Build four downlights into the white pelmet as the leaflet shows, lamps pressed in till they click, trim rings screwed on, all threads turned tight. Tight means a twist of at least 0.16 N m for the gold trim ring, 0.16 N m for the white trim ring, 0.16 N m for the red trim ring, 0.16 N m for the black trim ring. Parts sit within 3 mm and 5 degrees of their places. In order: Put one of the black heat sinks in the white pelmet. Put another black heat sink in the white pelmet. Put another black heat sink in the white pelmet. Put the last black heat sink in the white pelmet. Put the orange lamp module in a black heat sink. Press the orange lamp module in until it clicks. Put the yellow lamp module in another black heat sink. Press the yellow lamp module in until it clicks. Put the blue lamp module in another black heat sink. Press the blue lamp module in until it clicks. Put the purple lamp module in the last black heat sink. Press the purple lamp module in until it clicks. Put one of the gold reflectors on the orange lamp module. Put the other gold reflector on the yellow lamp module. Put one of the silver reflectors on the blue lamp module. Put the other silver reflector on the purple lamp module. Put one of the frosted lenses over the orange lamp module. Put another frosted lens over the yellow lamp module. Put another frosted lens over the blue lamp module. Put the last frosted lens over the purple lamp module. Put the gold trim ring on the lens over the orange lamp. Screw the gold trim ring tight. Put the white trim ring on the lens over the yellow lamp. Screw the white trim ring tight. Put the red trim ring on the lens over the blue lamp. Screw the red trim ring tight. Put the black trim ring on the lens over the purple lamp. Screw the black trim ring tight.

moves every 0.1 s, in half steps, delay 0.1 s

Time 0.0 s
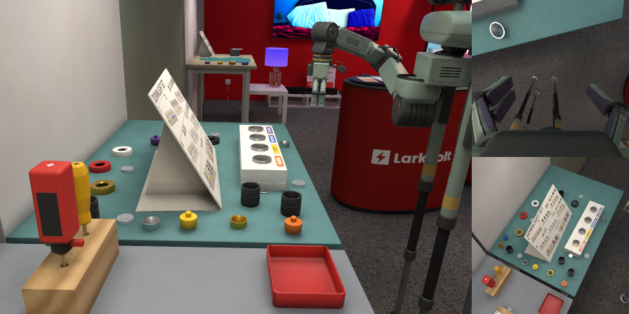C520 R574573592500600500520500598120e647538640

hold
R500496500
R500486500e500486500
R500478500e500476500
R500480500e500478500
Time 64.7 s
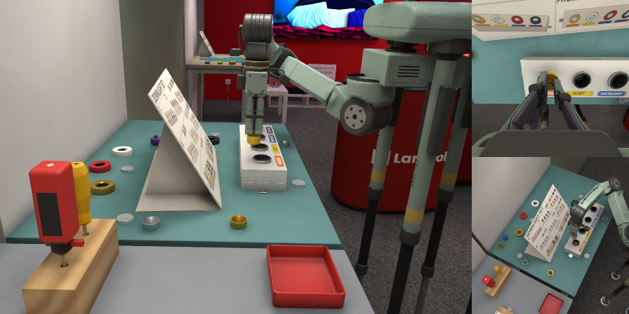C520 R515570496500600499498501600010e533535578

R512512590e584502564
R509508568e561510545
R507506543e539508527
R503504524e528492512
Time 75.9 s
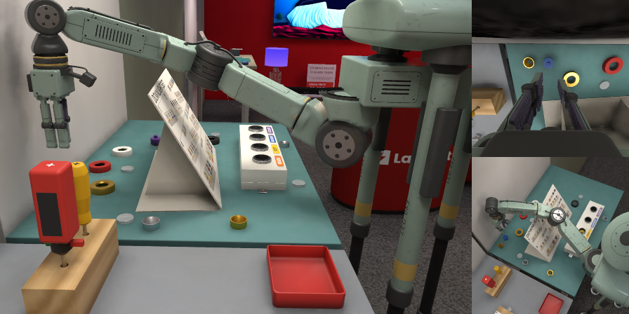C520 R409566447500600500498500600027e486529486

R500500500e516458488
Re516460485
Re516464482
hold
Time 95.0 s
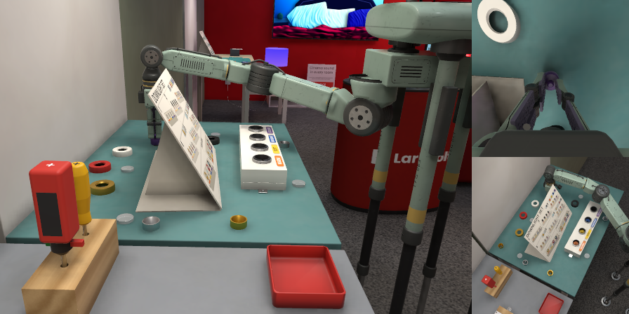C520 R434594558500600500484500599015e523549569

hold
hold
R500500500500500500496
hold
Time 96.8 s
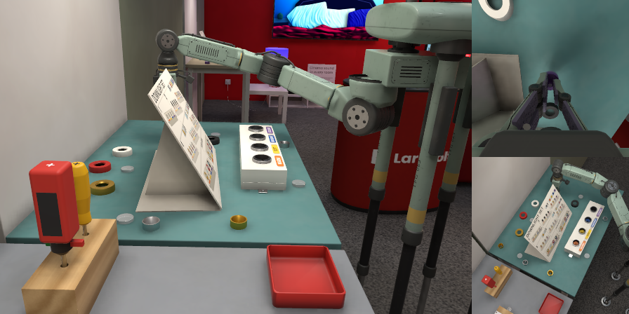C520 R448581565499600501487499599009e534542581

R610470510499506499500e587488561
R613474507e589488554
R612482500499504496500e589490546
R615488497499506496500e590494542
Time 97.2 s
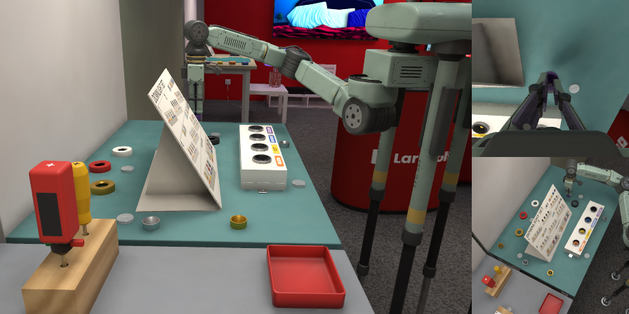C520 R470574568498600501490499600009e554538595

R613494493497506497500e589502537
R612496491497506497500e599486528
R614500490e607472518
R608500490499504499500e601480512
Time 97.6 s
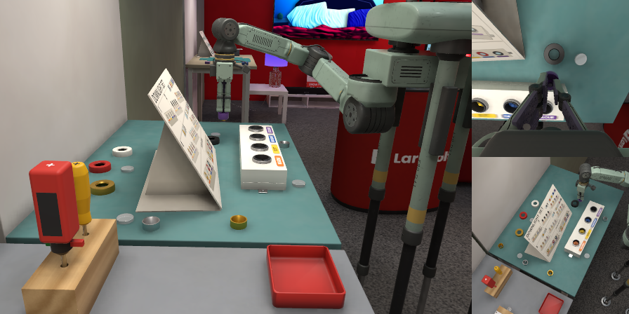C520 R494572567499600501495499600009e574537602

R594500489499504499500e584496512
R572500493497504497500e558504506
R543502496
R523500498499502499500
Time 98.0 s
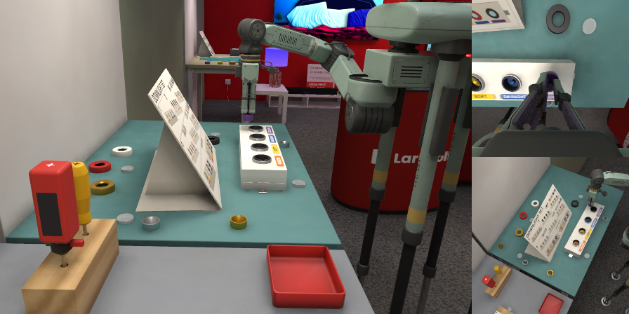C520 R513572565499600500497500600009e591534605

R510500499
hold
hold
hold
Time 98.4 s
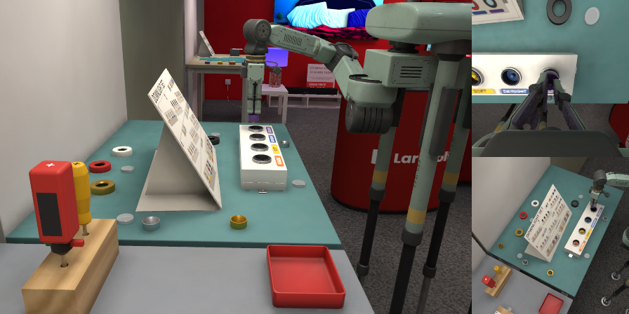C520 R516573565500600500498500600009e594535605

hold
R507510499
R513520499
R514524501
R508522500
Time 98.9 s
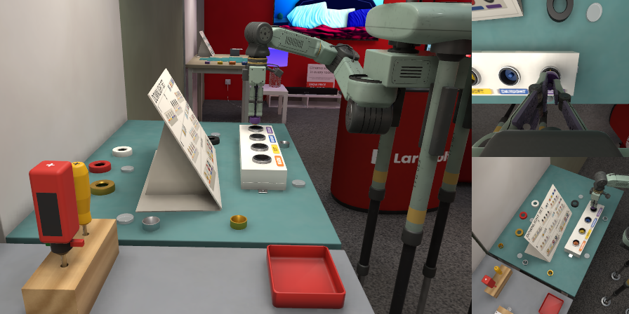C520 R518575565500600500498500600009e595536605

R504524499
R500526500
R500526500
R500528500e504506502
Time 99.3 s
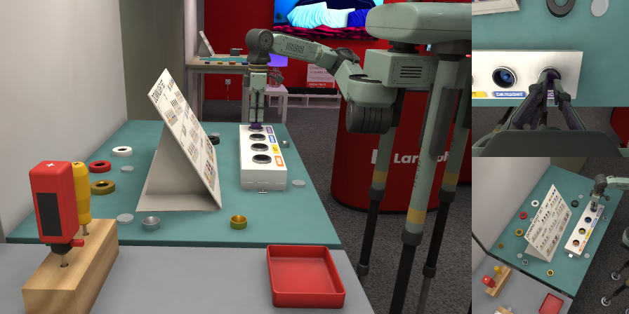C520 R519580565500600500498500600009e596539606

R500524500
R500514500
R500506500
hold
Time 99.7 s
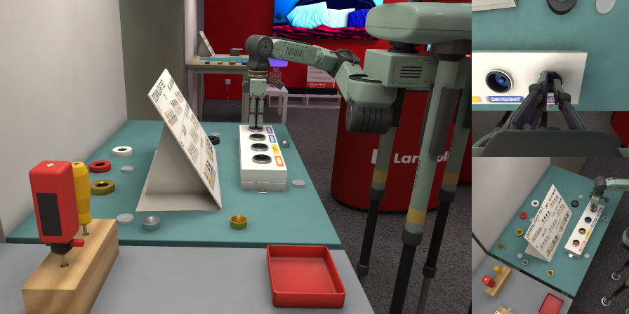C520 R519585565500600500498500600009e597540607

hold
R500500500500500500510
R500500500500500500509
hold
hold
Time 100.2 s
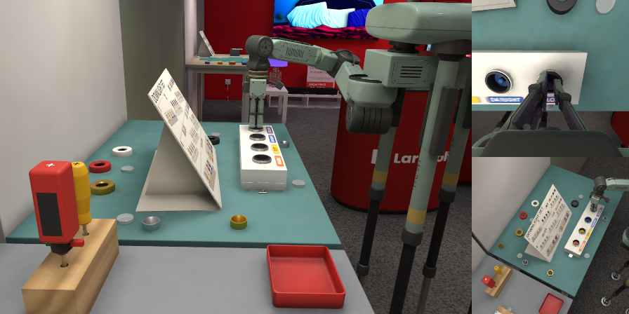C520 R519585565500600500498500600013e597541607

R501500499500500500506
R500496492494500500500
R501492483492500500508
R501496480489500500500
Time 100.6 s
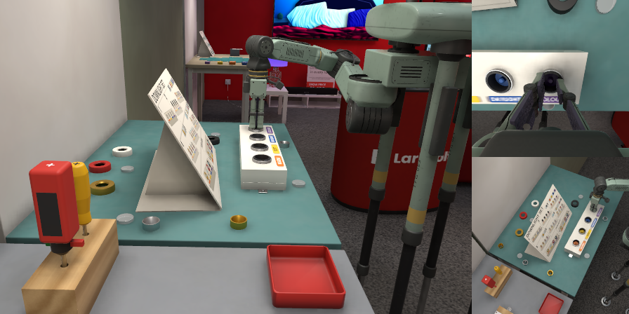C520 R519584564500600499498501600025e597541607

R501504480489500500500
R500514489492500500500
R499518496
R500518500
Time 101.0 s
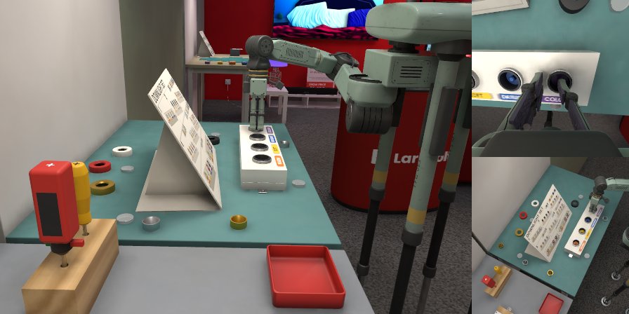C520 R519585561500600491498509600027e597544608

R500516500
R500518500
R500520500
hold
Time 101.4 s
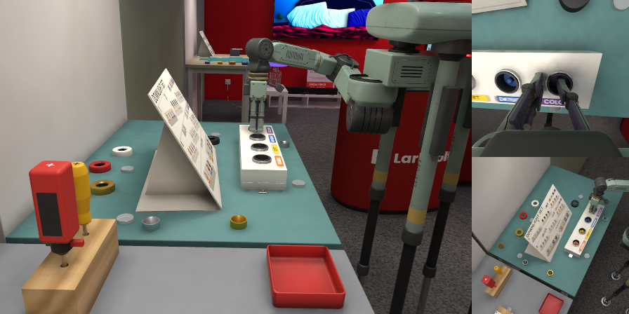C520 R519587561500600492498508600027e597545608

hold
hold
R500500494
R500484494499500499516
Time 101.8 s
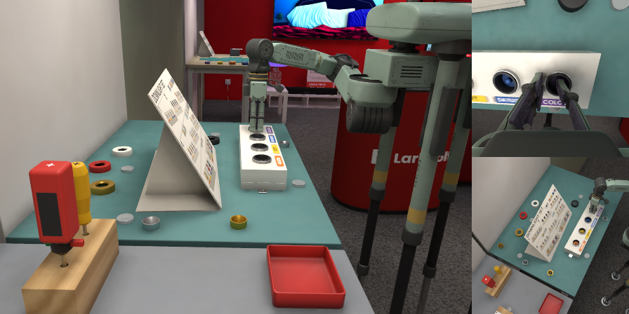C520 R519587562500600493498507600027e597545608

R503464497504500499500e499470493
R508452500511500500523e500456489
R508464500511500500500e502464490
R504484502508500500500
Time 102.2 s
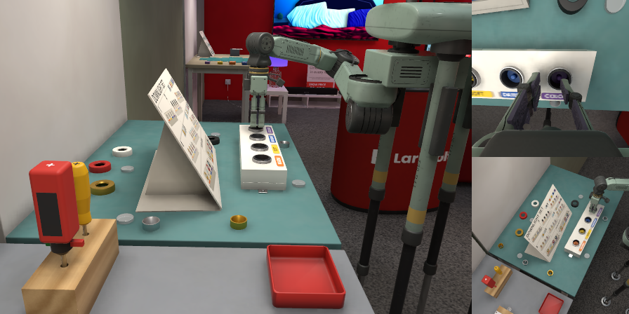C520 R520581561500600496498504600041e596540607

R501494501
hold
hold
hold
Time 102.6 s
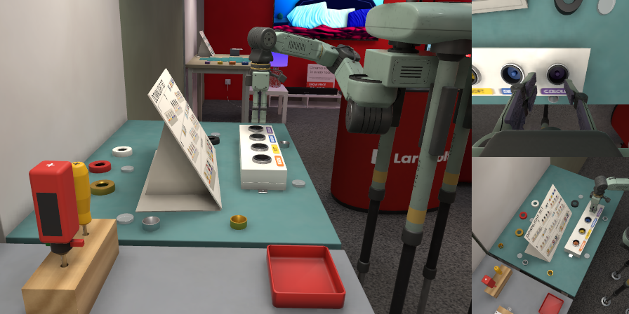C520 R520578561500600500498500600051e596537606

B501502500
B502505500
B504510500
B506515500
B508521500
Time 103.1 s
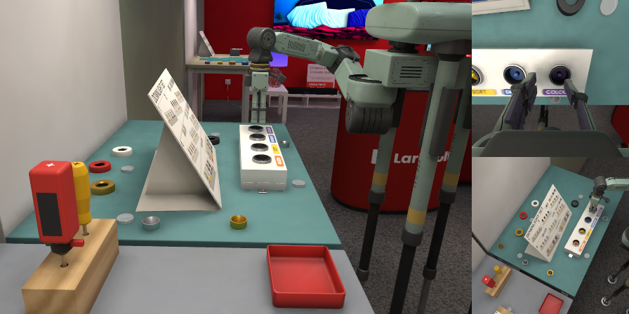C520 R519578559500600500498500600051e596537604

B510526500
B512530500
B513534500
B514537500
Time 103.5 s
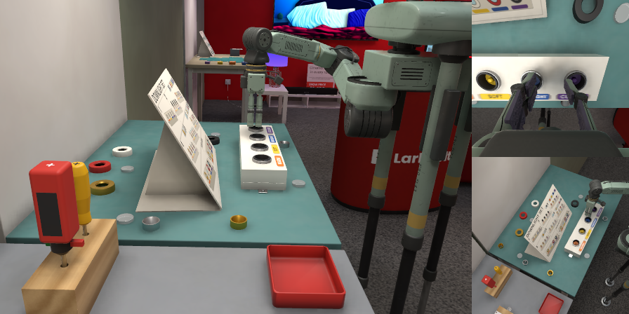C520 R516578549500600500498500600051e592537594

B516541500
B517542500
B518544500
B518544500
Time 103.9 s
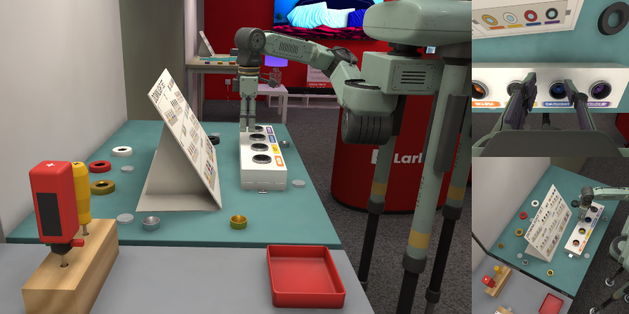C520 R510578532500600500498500600051e586537577

B517544500
B517544499
B517543499
B516541500
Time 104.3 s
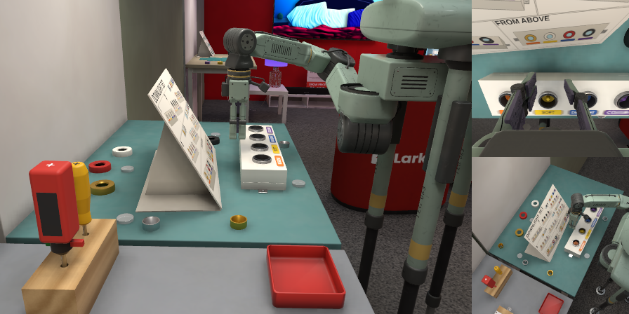C520 R503578514500600500498500600051e579537559

B515538500
B514536500
B513532500
B511528500
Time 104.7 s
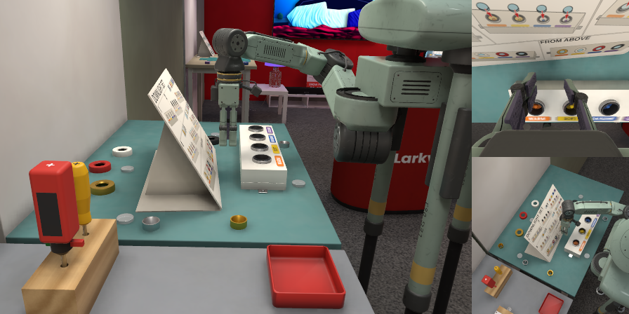C520 R497578498500600500498500600051e573537542

B509523500
B507518500
B505512500
B503507500
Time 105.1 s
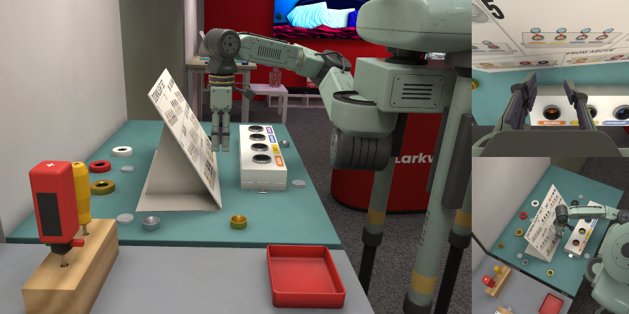C520 R493578488500600500498500600051e569537532

hold
hold
hold
hold
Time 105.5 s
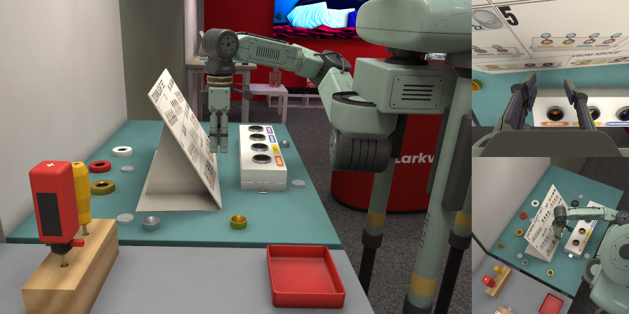C520 R492578486500600500498500600051e568537531

hold
R495484494498500504500
R488466487497500506500
R478446479495500510500
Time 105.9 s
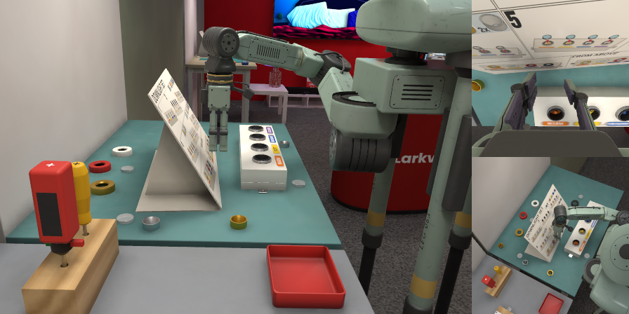C520 R491576485498600499498501600051e568537531

R471434472495500513500
R466420466492500515500e481468488
R462408462491500517500e477462484
R459402462491500519500e477464484
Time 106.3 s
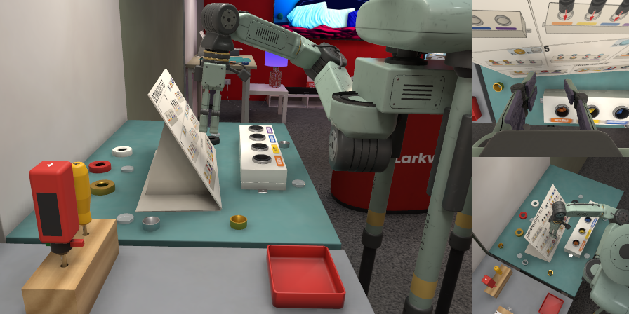C520 R485562479489599495498505600051e564532529

R459402462491500519500e459482489
R456402459491500519500e444492489
R455410457489500518500e443488485
R445416455491500517500e434484479
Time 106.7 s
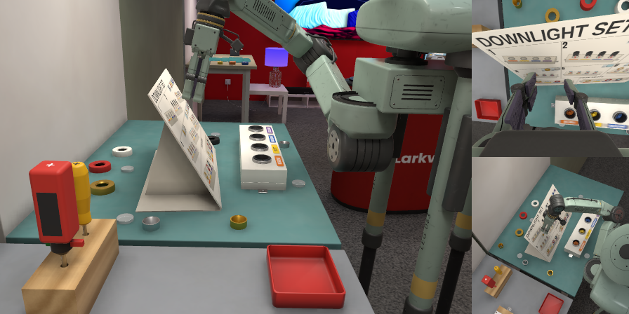C520 R477541471476596488497511599051e556527526

R437422452494500517500e425482472
R426440446495500513500e425476463
R416460444495500510500e429470456
R410486444498500504500e430472454
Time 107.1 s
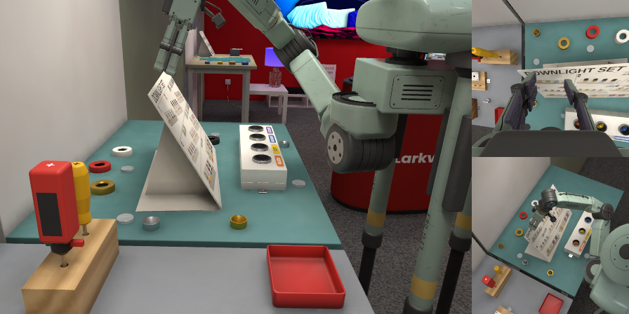C520 R463527460467593484495516599051e541522520

R409510448501500499500e414494452
R413540453506500492500e403516451
R425568460509500483500e413522453
R443590471511500479500e431520461
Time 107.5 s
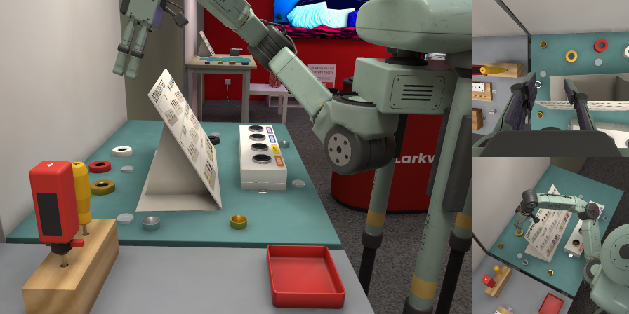C520 R445530450471595485496514599051e524520509

R456600479514500476500e442522464
R457604480514500476500e439526461
R454598477514500476500e438528454
R444590472511500479500e433530442
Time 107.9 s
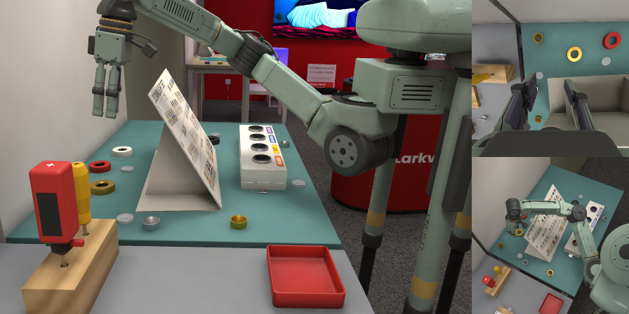C520 R435550445488599494497506600051e510525500

R435578465508500485500e432530432
R424564459506500489500e438518418
R417552454e441514410
R424536459501500499500e452516416
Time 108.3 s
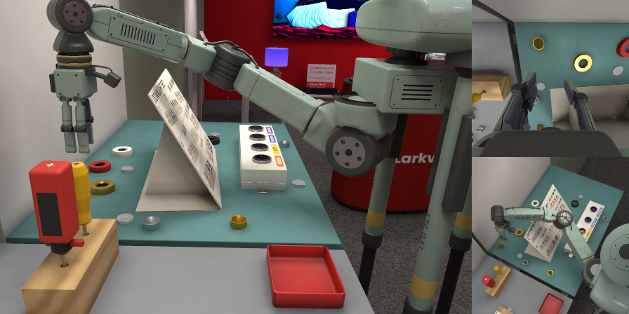C520 R421565437500600500498500600051e496530486

R442522470
R464510482
R479504489
hold
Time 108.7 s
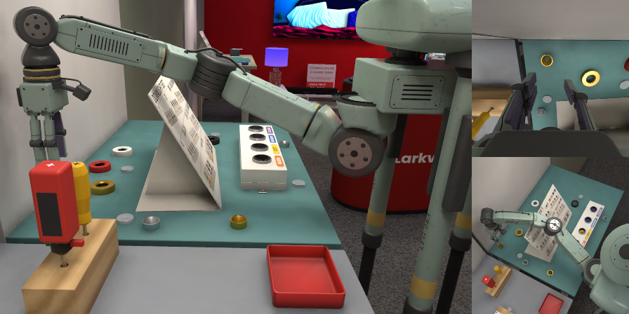C520 R411570431501600500498500600051e488533471

R496500498
hold
R500500500
hold
hold
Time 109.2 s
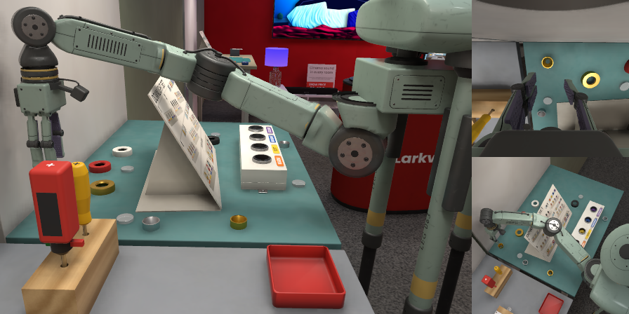C520 R410570431500600500497500600051e488534470

Re504488499
Re509474495
Re512464492
Re513462491
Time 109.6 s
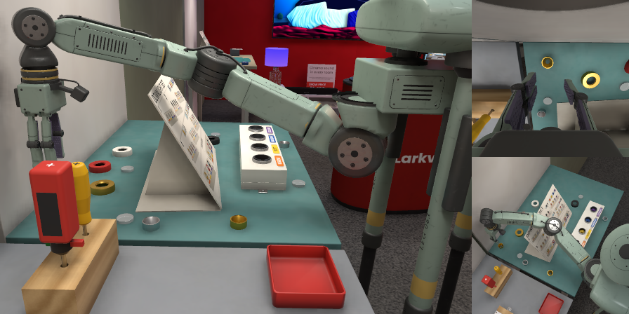C520 R410570431500600500497500600051e489531470

Re515460486
Re515462484
Re513466482
Re512468481
